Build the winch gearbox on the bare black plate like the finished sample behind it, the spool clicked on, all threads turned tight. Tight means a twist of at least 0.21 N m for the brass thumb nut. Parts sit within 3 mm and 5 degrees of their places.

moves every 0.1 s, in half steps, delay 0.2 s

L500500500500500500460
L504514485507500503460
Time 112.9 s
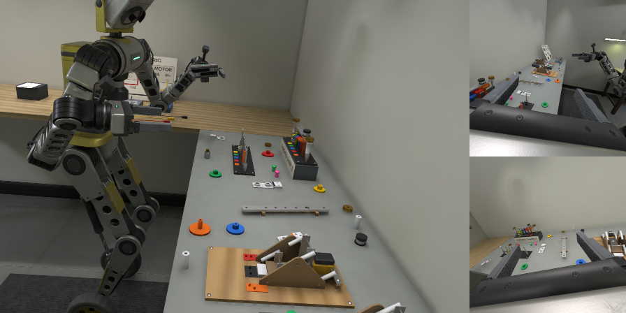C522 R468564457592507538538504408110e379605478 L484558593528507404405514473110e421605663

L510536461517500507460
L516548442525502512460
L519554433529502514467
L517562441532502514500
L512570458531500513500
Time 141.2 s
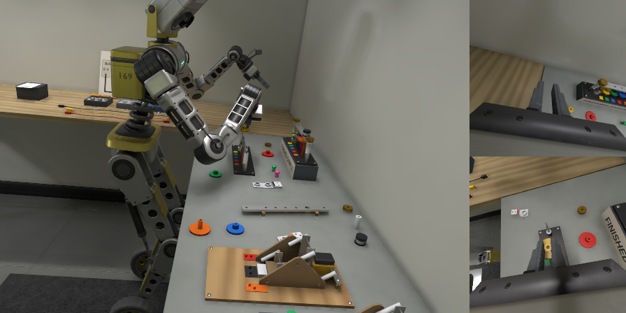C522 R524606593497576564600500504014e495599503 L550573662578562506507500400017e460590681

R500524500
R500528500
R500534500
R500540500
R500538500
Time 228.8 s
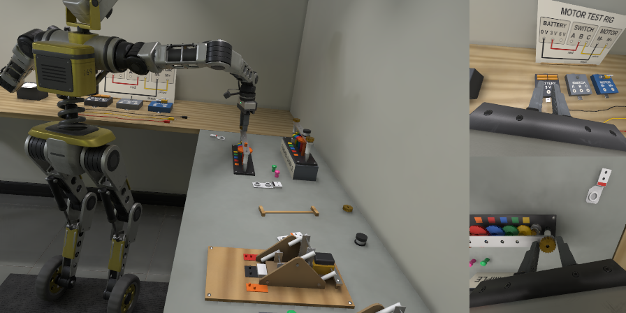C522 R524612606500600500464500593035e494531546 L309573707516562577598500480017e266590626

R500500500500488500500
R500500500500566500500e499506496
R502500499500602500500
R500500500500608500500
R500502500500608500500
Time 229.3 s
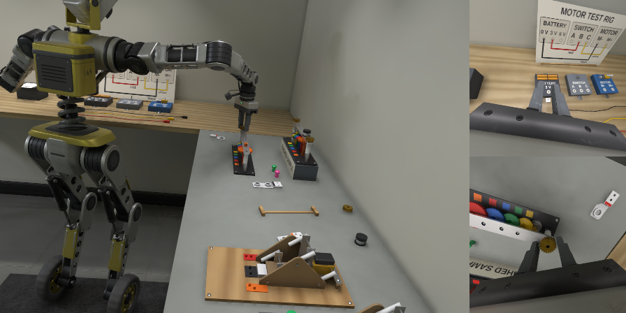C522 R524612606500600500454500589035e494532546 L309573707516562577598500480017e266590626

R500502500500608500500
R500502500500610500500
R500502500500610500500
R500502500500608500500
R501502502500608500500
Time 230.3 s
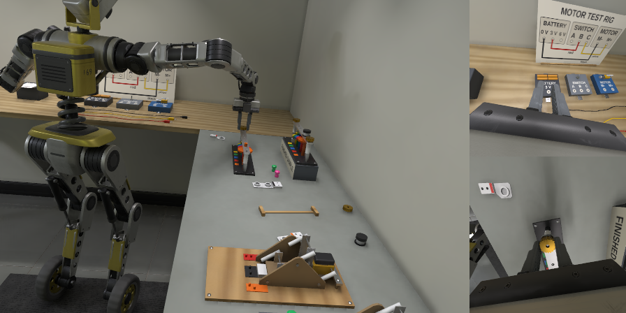C522 R524612606500600500600500498027e494530546 L309573707516562577598500480017e266590626

R501502502500610500500
R501502502500608500500
R503502500500608500500
R503504500500610500500
R503504500500610500500
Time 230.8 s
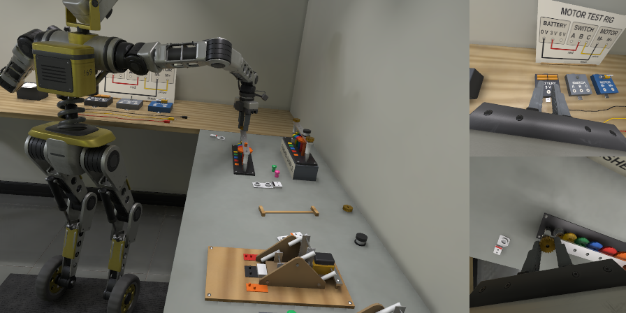C522 R524612606500600500550500413027e493530547 L309573707516562577598500480017e266590626

R503504500500610500500
R503504500500608500500
R503504500500608500500e500506497
R503504500500610500500
R503504500500610500500
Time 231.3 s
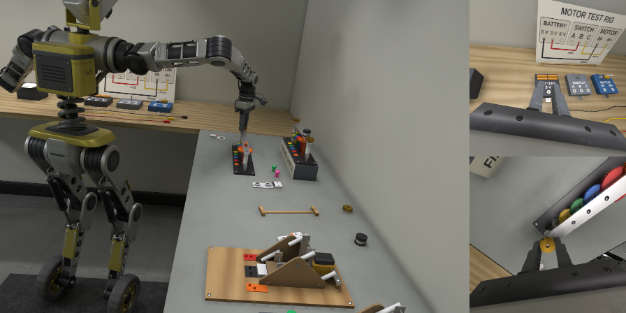C522 R524612606500600500450500413027e493528547 L309573707516562577598500480017e266590626

R503504500500608500500
R502504499500608500500
R502504499500602500500
R502504499500564500500
hold
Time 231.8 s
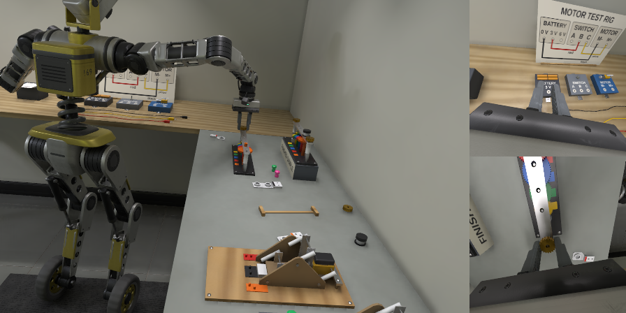C522 R524612606501600500400501498027e493528547 L309573707516562577598500480017e266590626

hold
R502504499500500500500
R502504499500492500510
R502504499500454500508
R502504499500412500500
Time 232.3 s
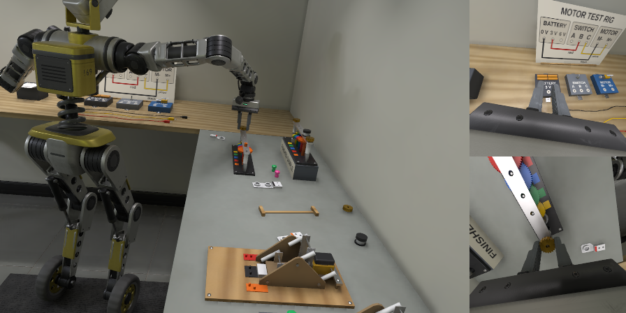C522 R524612606501600500401501516027e493528548 L309573707516562577598500480017e266590626

R500500500500394500500
R500498500500392500500
R500500500500392500500
R500500500500390500500
R500500500500390500500
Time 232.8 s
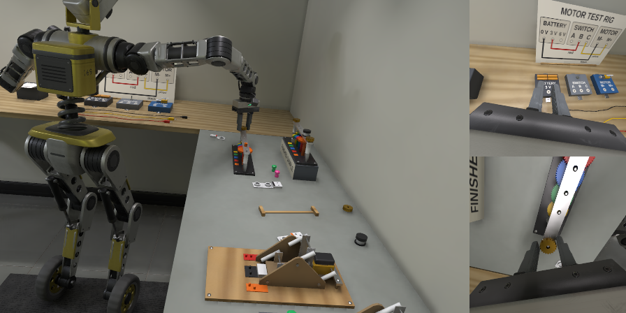C522 R524612606500600500423500436035e493528547 L309573707516562577598500480017e266590626

R500500500500392500500
R500500500500392500500
R500500500500390500500
R500500500500390500500
R500500500500392500500
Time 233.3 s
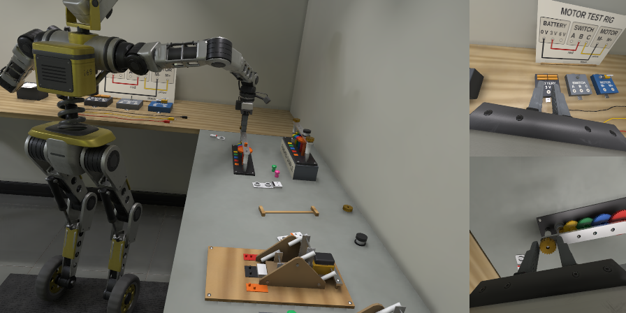C522 R524612606500600500516500401035e494529547 L309573707516562577598500480017e266590626

R500500500500392500500e500510493
R500500500500390500500
R500500500500390500500
R500500500500392500500
R500500500501392502500
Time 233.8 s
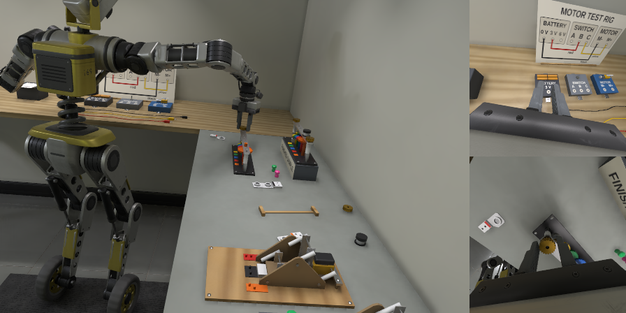C522 R524612606500600499596500473035e494531546 L309573707516562577598500480017e266590626

R500500500500392500500
R500500500500392500500
R500498500500390500500
R500500500500390500500
R500500500500392500500
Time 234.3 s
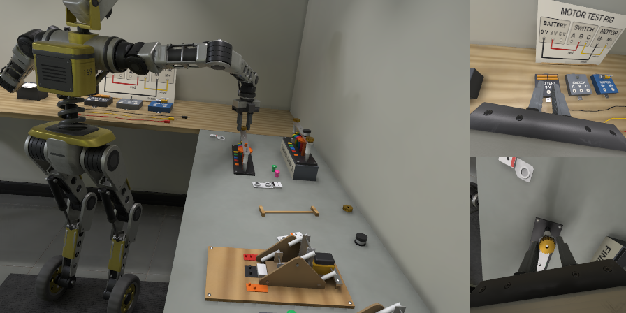C522 R524612606500600499579500561035e494531546 L309573707516562577598500480017e266590626

R500500500501392502500
R500500500500390500500
R500500500500390500500
R500500500500392500500
R500500500500392500500
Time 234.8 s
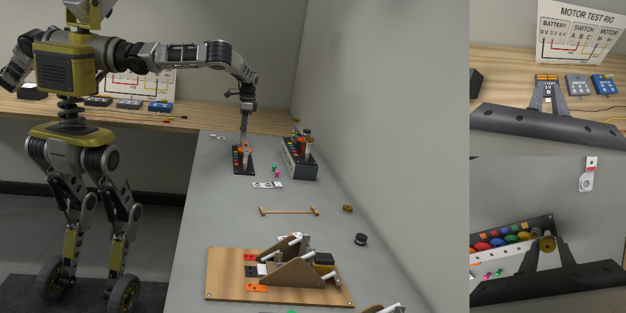C522 R524612606500600500487500599035e494531546 L309573707516562577598500480017e266590626

R500500500500406500465
R500500500500482500500e499506496
R500500500500566500500
R500500500500602500500
R500500500500608500500
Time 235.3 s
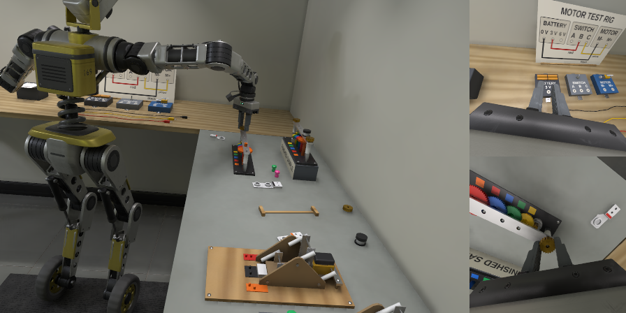C522 R524612606500600500437500577027e494532546 L309573707516562577598500480017e266590626

R500500500500610500500
R500500500500610500500
R500500500500608500500
R500500500500608500500
R500500500500610500500
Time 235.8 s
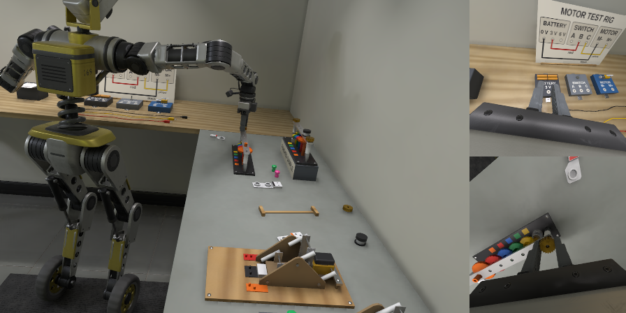C522 R524612606500600500534500594027e494531546 L309573707516562577598500480017e266590626

R501500502500610500500
R501500502500608500500
R501500502500608500500e500508497
R501500502500610500500
R501500502500610500500
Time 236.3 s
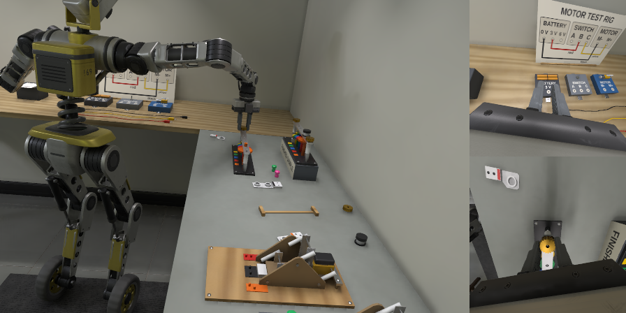C522 R524612606500600500598500519027e494530547 L309573707516562577598500480017e266590626

R501500502500610500500
R501500502500608500500
R502500503500608500500
R504500502500610500500
R504500502500610500500
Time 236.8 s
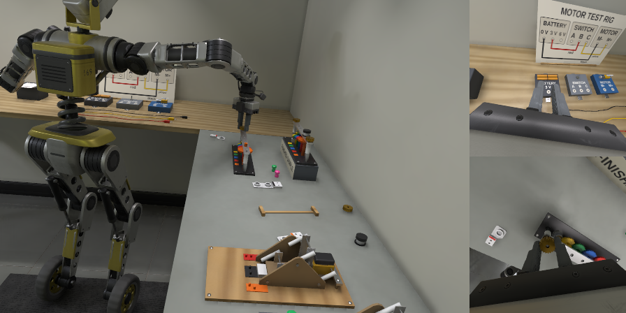C522 R524612606500600500566500425027e494530546 L309573707516562577598500480017e266590626

R503500500500610500500
R503500500500608500500
R503500500500608500500
R503500500500610500500
R503500500500610500500
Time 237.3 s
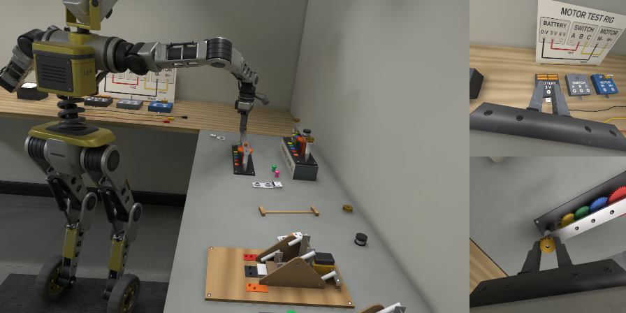C522 R524612606499600500460500408027e494529547 L309573707516562577598500480017e266590626

R503500500500608500500
R503500500500608500500e501502502
R502502499500610500500
R502502499500602500500
R502500499498564501500
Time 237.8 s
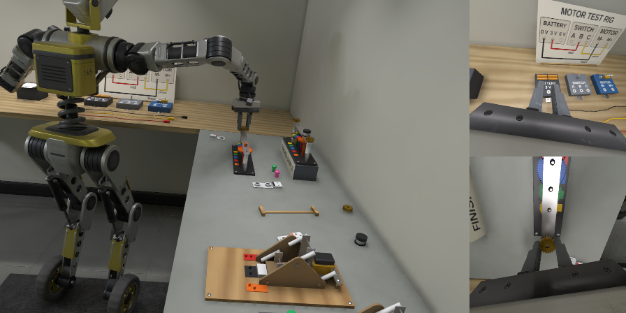C522 R524612606500600501403500478027e493528548 L309573707516562577598500480017e266590626

hold
hold
R502500499500500500500
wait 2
R502500499500454500510
R502500499500408500508
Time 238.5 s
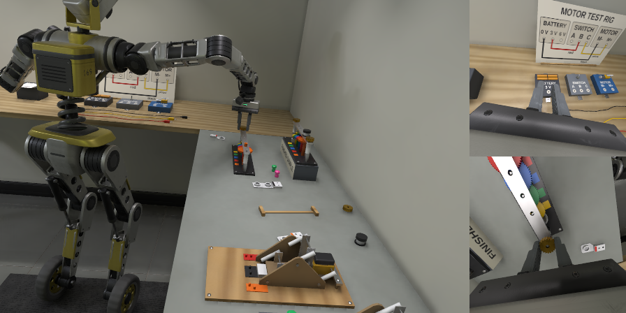C522 R524612606500600500401500517027e493528548 L309573707516562577598500480017e266590626

R500502500500392500500
R498502501500390500500
R498500501500390500500
R500500500500392500500
R500500500500392500500
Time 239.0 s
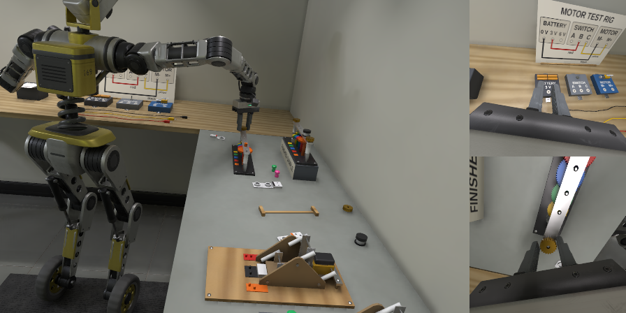C522 R524613606500600500423500436035e494529548 L309573707516562577598500480017e266590626

R500500500500390500500
R500500500502390499500
R500500500500392500500e500510493
R500500500500392500500
R500500500500392500500
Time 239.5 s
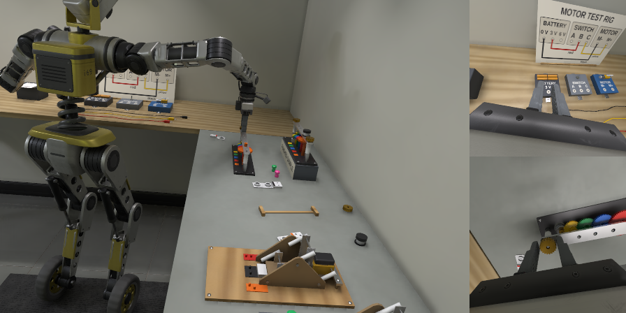C522 R524612606500600500516500401035e494529547 L309573707516562577598500480017e266590626

R500500500500392500500
R500500500500390500500
R500500500500390500500
R500500500500392500500
R500500500500392500500
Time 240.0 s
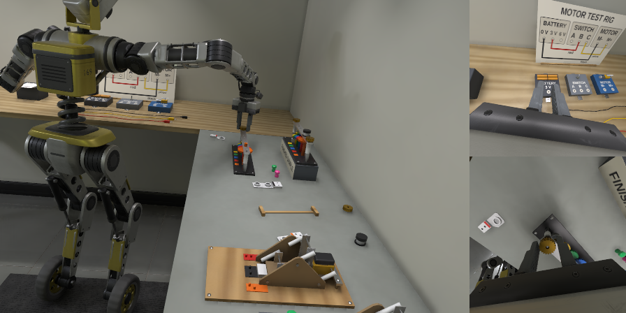C522 R524613606500600500593500463035e494531547 L309573707516562577598500480017e266590626

R500500500501392502500
R500500500501392502500
R500500500500390500500
R500500500500390500500
R500500500500392500500
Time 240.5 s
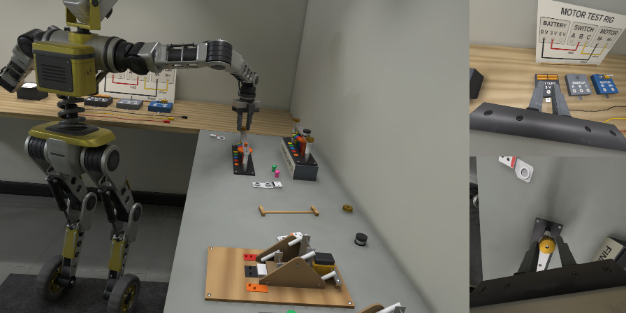C522 R524613606500600500579500561035e494531547 L309573707516562577598500480017e266590626

R500500500500392500500
R500500500500392500500
R500500500500392500500e499506496
R500500500500390500500
R500500500500390500500
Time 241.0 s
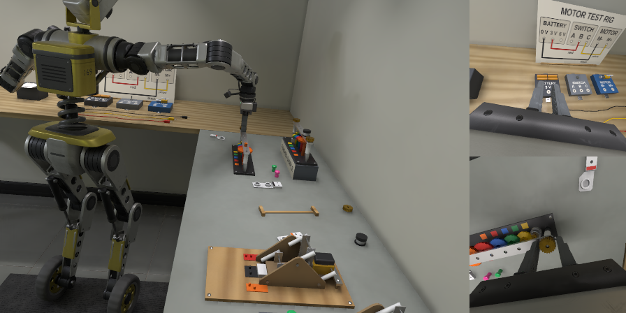C522 R524613606500600500488500599035e494531546 L309573707516562577598500480017e266590626

R500500500500406500465
R500500500500484500500
R500500500500566500500
R500500500500602500500
R500500500500608500500
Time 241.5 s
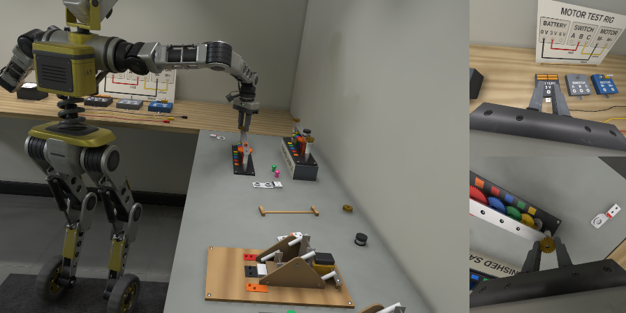C522 R524613606500600500437500578027e494532546 L309573707516562577598500480017e266590626

R500500500500610500500
R500500500500610500500
R500500500500608500500e500506497
R500500500500608500500
R501500502500610500500
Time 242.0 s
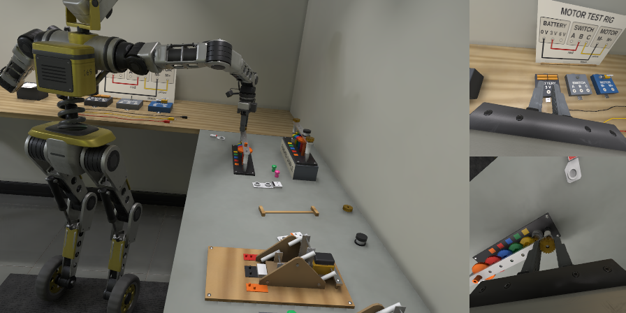C522 R524613606500600500535500594027e494531546 L309573707516562577598500480017e266590626

R501500502500610500500
R501500502500608500500
R501500502500608500500
R501500502500610500500
R501500502500610500500
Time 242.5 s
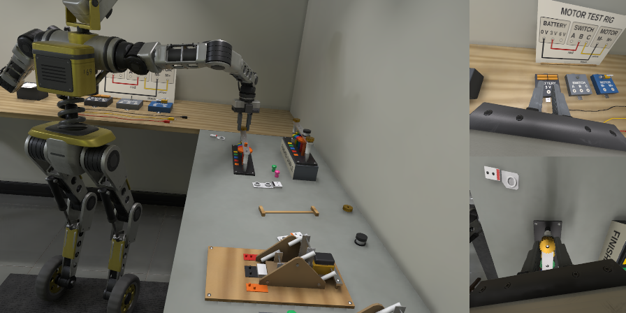C522 R524613606500600500598500519027e494531546 L309573707516562577598500480017e266590626

R501500502500608500500
R501500502500608500500
R502500503500610500500
R504500502500610500500
R503500500500610500500
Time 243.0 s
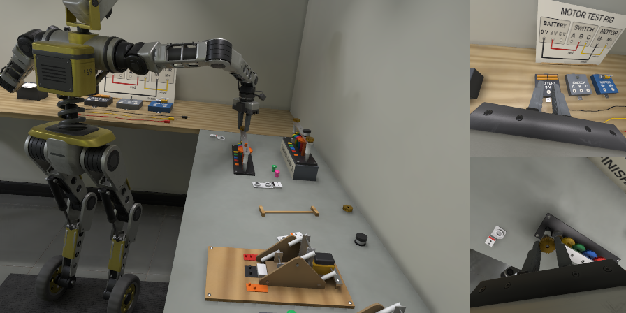C522 R524613606500600500566500425027e494530547 L309573707516562577598500480017e266590626

R503500500500610500500
R503500500500608500500
R503500500500608500500e501504502
R503500500500610500500
R503500500500610500500
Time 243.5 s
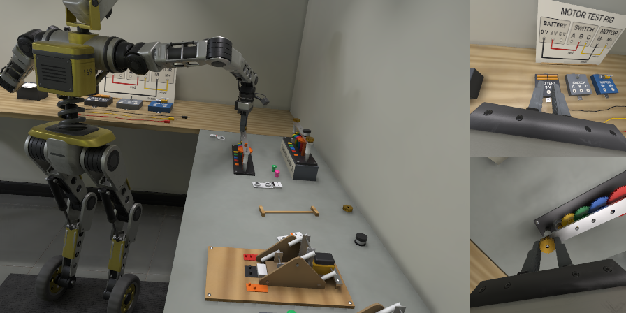C522 R524613606500600500469500405027e494529547 L309573707516562577598500480017e266590626

R503500500500608500500
R503500500500608500500
R502500499500610500500
R502502499500602500500
R502500499500564500500
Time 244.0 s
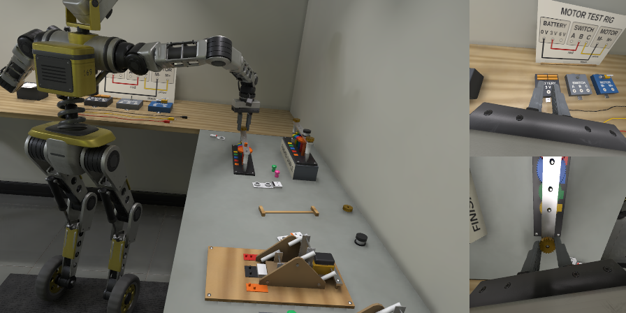C522 R524613606500600500402500478027e493528548 L309573707516562577598500480017e266590626

hold
hold
hold
R502500499500454500510
R502500499500408500508e501512494
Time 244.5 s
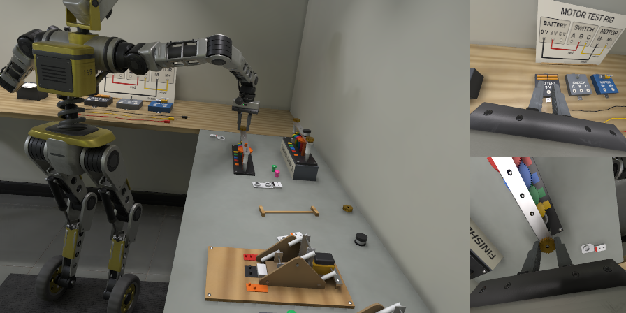C522 R524613606500600500401500517027e493527548 L309573707516562577598500480017e266590626

R502500499500392500500
R498502501500390500500
R498502501500390500500
R500500500500392500500
R500500500500392500500
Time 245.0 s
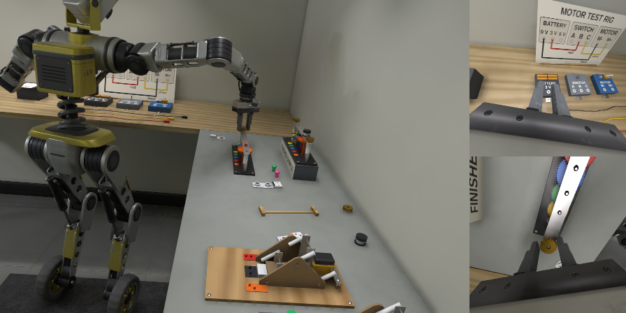C522 R524613606500600500423500436035e494529547 L309573707516562577598500480017e266590626

R500500500500390500500
R500500500500390500500
R500500500500392500500
R500500500500392500500
R500500500500392500500
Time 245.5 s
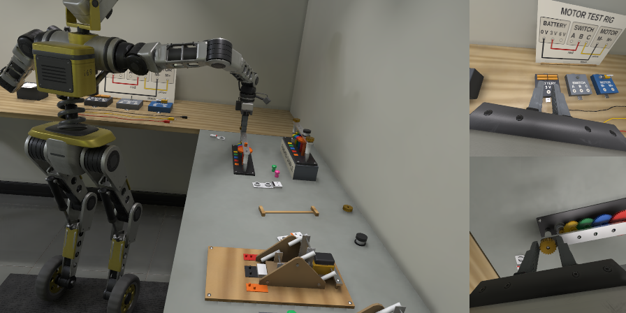C522 R524613606500600500516500401035e494530547 L309573707516562577598500480017e266590626

R500500500500392500500
R500500500502390499500
R500500500503390500500
R500500500500392500500
R500500500500392500500
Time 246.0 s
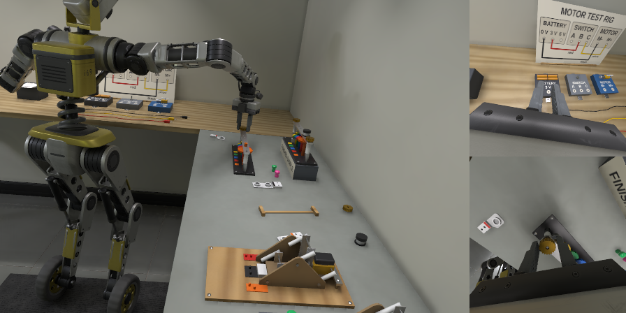C522 R524613606500600500593500463035e494530547 L309573707516562577598500480017e266590626

R500500500500392500500
R500500500500392500500
R500500500500390500500e502508499
R500500500500390500500
R500500500500392500500
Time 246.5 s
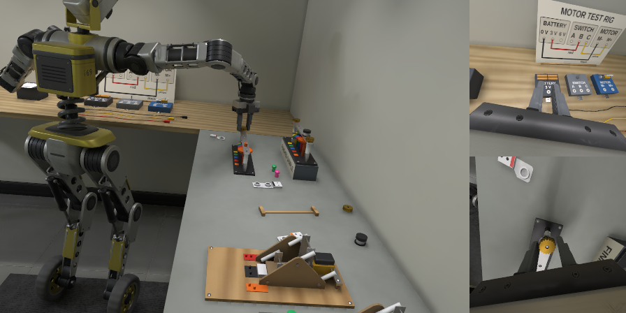C522 R524613606500600500579500561035e494531547 L309573707516562577598500480017e266590626

R500500500500392500500
R500500500500392500500
R500500500500392500500
R500500500500390500500
R500500500500390500500
